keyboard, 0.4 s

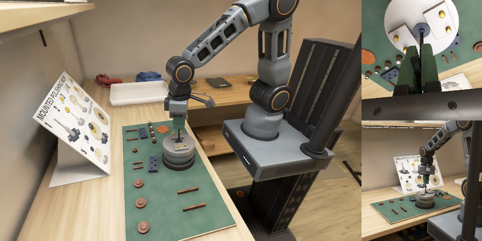R 3 353 550, 1 100 0, -10 0 -100, 5. Base. Camera 526, 1 52 85, 100 -2 0

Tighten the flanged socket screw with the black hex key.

> f4 x5
